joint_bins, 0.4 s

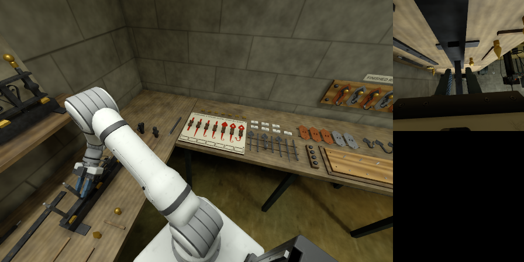R joints -4 51 96 54 72 32, 547 208 113, -36 74 -57, -90 -44 0, 26. Torso joints 539. Base. Camera -21 89 774, 48 -53 -70, -74 -67 0

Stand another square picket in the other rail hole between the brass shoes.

135 128 121 119 134 132 84 128 128 128 128
